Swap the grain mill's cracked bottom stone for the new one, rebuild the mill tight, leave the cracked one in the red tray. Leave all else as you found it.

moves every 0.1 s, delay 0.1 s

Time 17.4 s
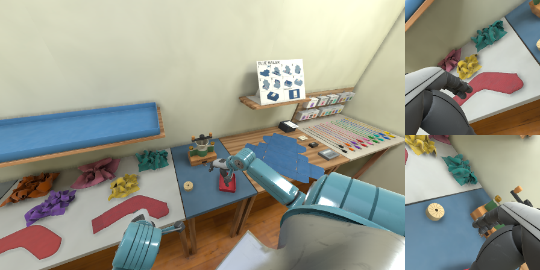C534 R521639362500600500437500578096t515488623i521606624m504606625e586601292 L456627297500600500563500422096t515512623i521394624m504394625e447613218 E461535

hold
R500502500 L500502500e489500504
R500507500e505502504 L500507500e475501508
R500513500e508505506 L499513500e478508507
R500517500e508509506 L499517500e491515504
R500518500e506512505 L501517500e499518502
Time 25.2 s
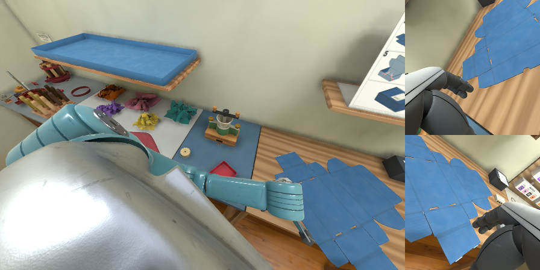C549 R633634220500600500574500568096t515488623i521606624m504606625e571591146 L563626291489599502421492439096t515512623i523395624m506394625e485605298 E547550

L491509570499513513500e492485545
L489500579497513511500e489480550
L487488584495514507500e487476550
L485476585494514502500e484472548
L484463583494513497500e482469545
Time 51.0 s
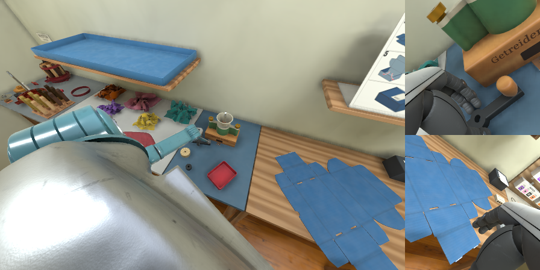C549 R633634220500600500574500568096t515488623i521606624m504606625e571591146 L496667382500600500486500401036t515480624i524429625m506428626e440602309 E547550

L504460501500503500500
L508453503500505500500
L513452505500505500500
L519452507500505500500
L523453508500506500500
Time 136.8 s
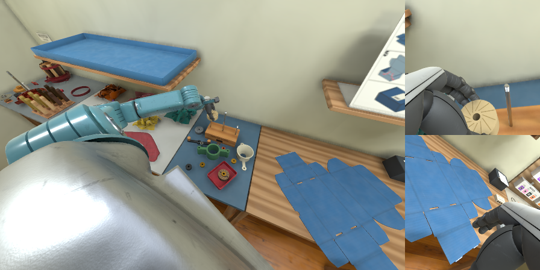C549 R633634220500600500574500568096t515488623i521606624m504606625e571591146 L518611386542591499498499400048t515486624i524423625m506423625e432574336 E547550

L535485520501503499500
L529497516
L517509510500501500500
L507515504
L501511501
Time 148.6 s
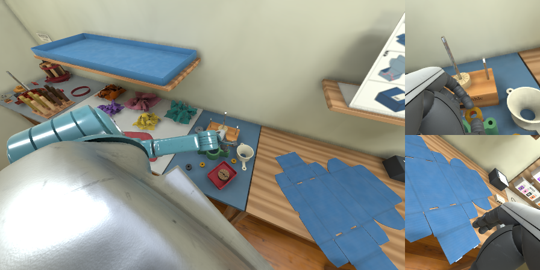C549 R633634220500600500574500568096t515488623i521606624m504606625e571591146 L531633355542591497495499400009t518471607i518437608m506456564e437594321 E547550

L503470545
L503471545
L503471546
L502473547
L503478545
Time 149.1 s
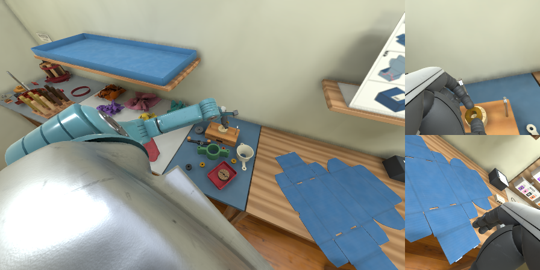C549 R633634220500600500574500568096t515488623i521606624m504606625e571591146 L533618379542591497495499400009t518471607i518437608m506456564e443586332 E547550

L503486541
L502496530
L501508516
L500512506501500500500
L500508502
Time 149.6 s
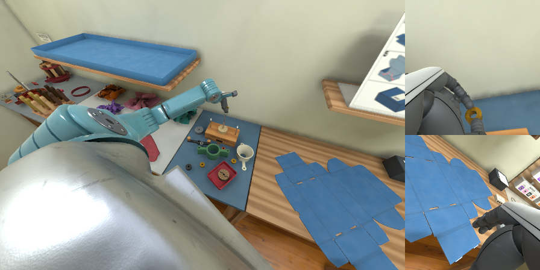C549 R633634220500600500574500568096t515488623i521606624m504606625e571591146 L534615394542591497495499400009t518471607i518437608m506456564e448583336 E547550

hold
hold
hold
L500503499501500500500
L500505500
L500506500
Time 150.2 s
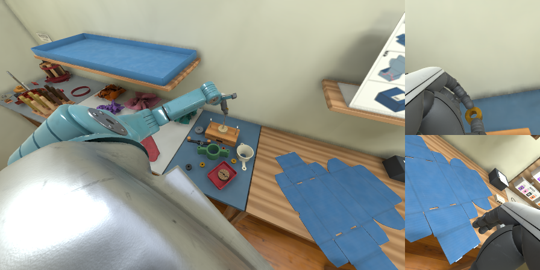C549 R633634220500600500574500568096t515488623i521606624m504606625e571591146 L534617394542591498495501400009t518471607i518437608m506456564e448584335 E547550

L500505500
L500505500
L500506500
hold
hold
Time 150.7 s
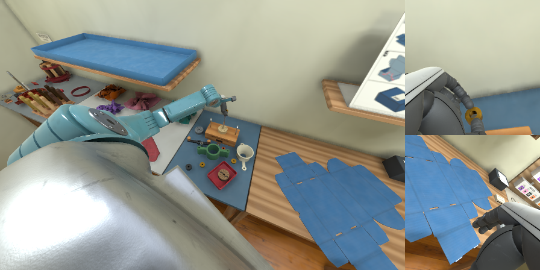C549 R633634220500600500574500568096t515488623i521606624m504606625e571591146 L534620395542591498495501400009t518471607i518437608m506456564e448585335 E547550

L500500500
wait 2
L500511500
L500523500
L500534500e501508493
L499539500501500500500e503509492
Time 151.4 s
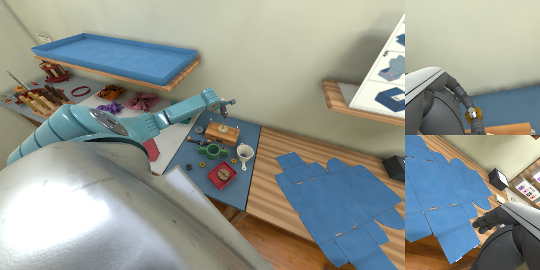C549 R633634220500600500574500568096t515488623i521606624m504606625e571591146 L534626395542591498495501400009t518471607i518437608m506456564e449587333 E547550

L499543500e506511490
L500543500e509512490
L500538500
L500532499
L500523500
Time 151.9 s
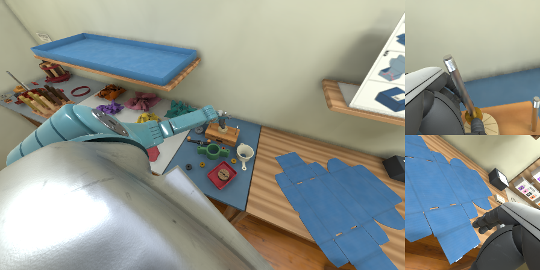C549 R633634220500600500574500568096t515488623i521606624m504606625e571591146 L534647395542591499494501400009t518471607i518437608m506456564e453592328 E547550

L500515500
hold
L500502500
hold
hold
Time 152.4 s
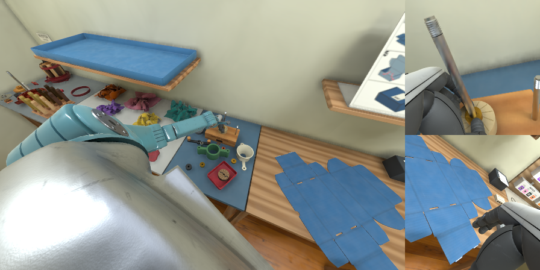C549 R633634220500600500574500568096t515488623i521606624m504606625e571591146 L534653395542591499495502400009t518471607i518437608m506456564e455593328 E547550

Li500502499
L500501500500501500500t499500500i500501500
Lt500501500i500499500
L500499500500500500500t500502500i500498500
L500490500t500503500i500497500
L500480500t500504500i500497500
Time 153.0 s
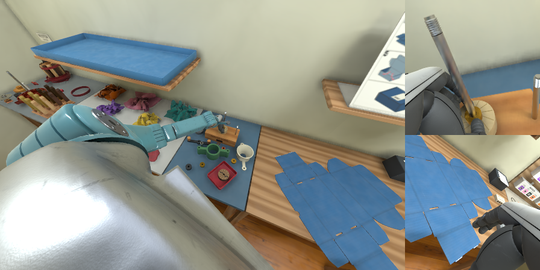C549 R633634220500600500574500568096t515488623i521606624m504606625e571591146 L534652394542591499494501400011t518472607i518435608m506456564e454593328 E547550

L500476501t499506500i499493500m500501504
L500478500t499504500m500500506
L501486500m500500506
Lm500500505
Lm500500504
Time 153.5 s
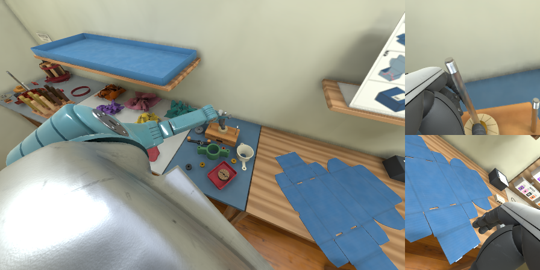C549 R633634220500600500574500568096t515488623i521606624m504606625e571591146 L534643395542591499494502400021t517478607i517428608m506456571e452591329 E547550

hold
hold
Lt500500501i500499501m500500501
Lt501505508i500493510m499500512
Lt502517516i501480516m498487534
Lt499528515i503472513m499456547
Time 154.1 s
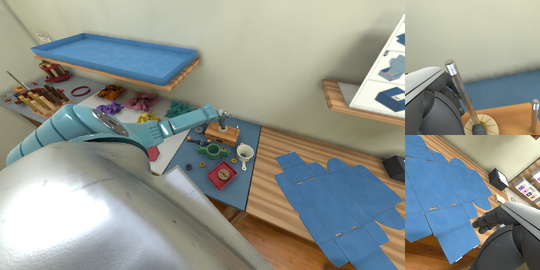C549 R633634220500600500574500568096t515488623i521606624m504606625e571591146 L534643395542591499494502400026t517481612i516422616m506457582e452591329 E547550

Lt500527508i507477505m501443536
Lt497517501m502459515
Li504496499m502476501
hold
hold
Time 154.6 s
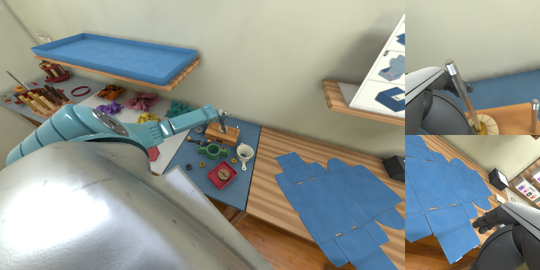C549 R633634220500600500574500568096t515488623i521606624m504606625e571591146 L534643395542591499494501400096t516511623i523394624m507397626e452591329 E547550

Lt500501500m500498500
L497496501500499500500
L491489501499498499500
L479488504499495499500t500495501i500506501m500506500
L463494507500492500500t500489502i500512501m500512500
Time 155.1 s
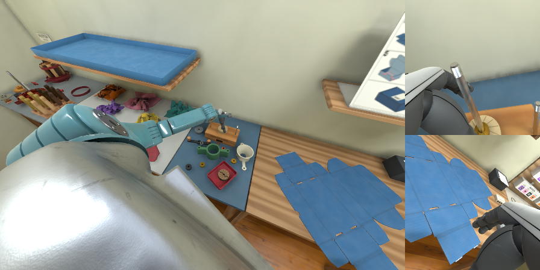C549 R633634220500600500574500568096t515488623i521606624m504606625e571591146 L531640395543590499496501400096t515512623i524395625m507394625e448590330 E547550

L453504509500490500500t500487501i500511500m500512500e468493496
L449511511499490500500m500505500
L450516512499490500500i500500499m500504500
L451521512499489501500t500505499m500502500
L455526511500489501500t500502500i500503501m500505500
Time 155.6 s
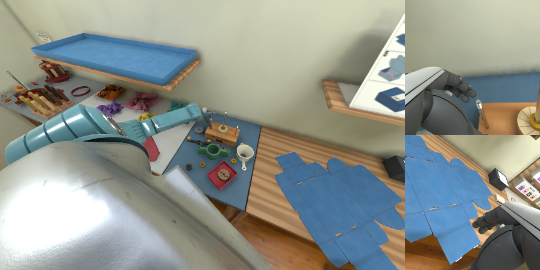C549 R633634220500600500574500568096t515488623i521606624m504606625e571591146 L507644401543590506514500401075t516498625i523408625m507407625e434588326 E547550

L461532510500489500500t500500499i500501500m500501500
L473533506500491500500t500499499
L487528503500494500500t500500499
L496519501
Lt500496501i500503501m500502500
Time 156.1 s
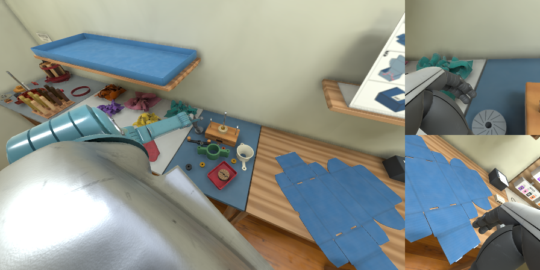C549 R633634220500600500574500568096t515488623i521606624m504606625e571591146 L492659405541590512529499404076t516500625i524408625m507409625e435592322 E547550

L500502500500500501500t500499500i500501500m499500500
Lt500499500i500499500m500499500
hold
L501501500
L503507501
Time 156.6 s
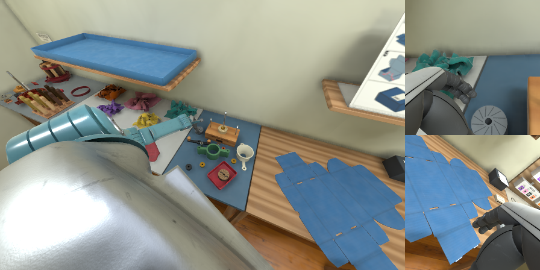C549 R633634220500600500574500568096t515488623i521606624m504606625e571591146 L492660405541591512529500404075t516498625i524408626m506408625e436592322 E547550

L506514502t499499500i500502500m500503500
L508517502t499497500i500504500m500505500
L507516502m500505500
L505510502t500497500i500504500m500505500
Lt500497500i500504500m500505500
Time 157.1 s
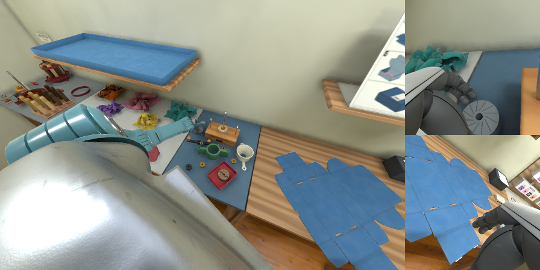C549 R633634220500600500574500568096t515488623i521606624m504606625e571591146 L495667406540591512529499404068t515496625i523412626m507413625e443595322 E547550

L500500500t500497500i500504500m500505500
Lt500497500i500504500m500505500
Lt500497500i500504500m500505500
Lt500497500i500505500m500505500
Lt500497500i500505500m500499500
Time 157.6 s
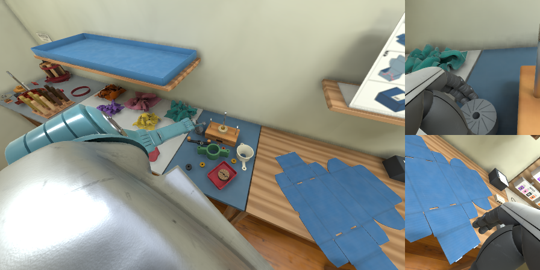C549 R633634220500600500574500568096t515488623i521606624m504606625e571591146 L496668406541591512529500404057t515492625i523418626m506421626e444595322 E547550

Lt500497500i500505500m500498500
Lt500496500i500505500
Li500501500
Lt500496499i500502499m500503499
Lt501488499i500506499m500507499
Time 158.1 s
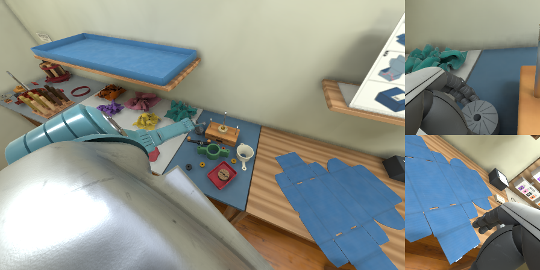C549 R633634220500600500574500568096t515488623i521606624m504606625e571591146 L496668406541591512529500404053t515489625i524423626m506420625e444595322 E547550

Lt502481497i499511498m500510498
L500500500t502480497i499512498
Lt502478497i499514498m499510498
L500497500
L500491500
L500479501501501500500e486492504
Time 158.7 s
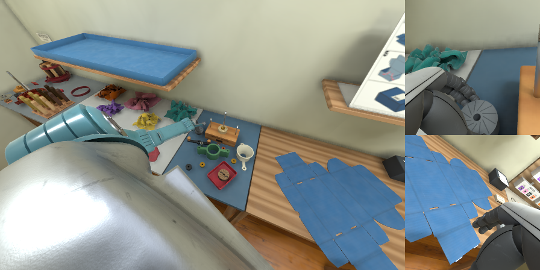C549 R633634220500600500574500568096t515488623i521606624m504606625e571591146 L495666406540591512529500404048t515487624i524424625m506424625e443595322 E547550

L500466501501502500500
L502455500500504500500
L506448498500506500500
L510445497500507500500
L514444496499508500500e483475515
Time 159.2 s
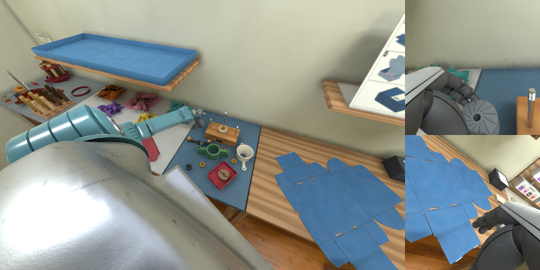C549 R633634220500600500574500568096t515488623i521606624m504606625e571591146 L498643405541591510522501402048t515487624i524424625m506424625e431586326 E547550

L519446495499508500500e490476516
L525448494500508500500e498480516
L530452492500508499500
L534455490500508500500
L538459489500508500500
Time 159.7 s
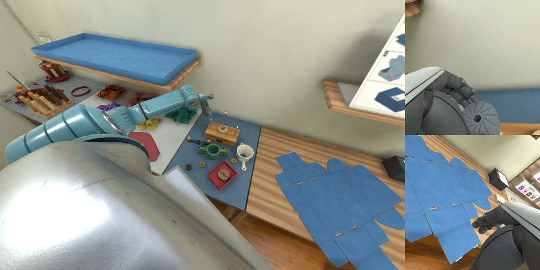C549 R633634220500600500574500568096t515488623i521606624m504606625e571591146 L511617401542591504507500400048t515487624i524425625m506424625e431577334 E547550

L542464488500508500500
L543473488500507499500
L541486489499506499500
L531500492500505500500
L517513496500503500500
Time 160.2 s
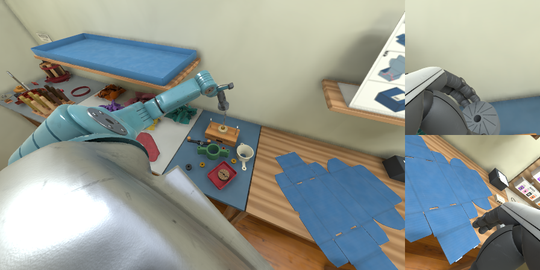C549 R633634220500600500574500568096t515488623i521606624m504606625e571591146 L531607395542591498496500400048t515487624i524425625m506424625e446579339 E547550

L506515498
L500509499
hold
hold
L501502502502500502500
